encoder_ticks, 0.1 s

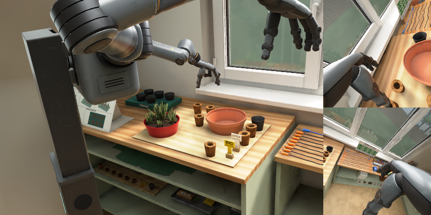R joints 87 146 -72 136 113 -60 12, 383 -449 1324, 0 0 -100, 100 0 0, 96, tips 17 -13 122, 29 106 123, 6 107 125, -18 107 121. L joints 42 67 -64 96 46 -40 44, 640 292 984, 0 3 -100, -98 18 1, 88, tips 17 6 124, 28 -99 125, 6 -99 125, -13 -40 67. Torso joints 807. Base. Camera -189 -998 1520, 37 84 -39, 89 -44 -10
3037,3712,1229,3597,3328,1366,2186,96,17,-13,122,29,106,123,6,107,125,-18,107,121,2531,2811,1321,3142,2572,1587,2548,88,17,6,124,28,-99,125,6,-99,125,-13,-40,67,807,0,0,2048

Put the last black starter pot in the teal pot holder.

3037,3712,1228,3596,3328,1367,2185,96,17,-13,122,29,106,124,6,107,125,-18,107,121,2569,2729,1318,3124,2527,1507,2591,88,17,6,123,28,-99,125,6,-99,125,-13,-40,67,807,0,0,2048
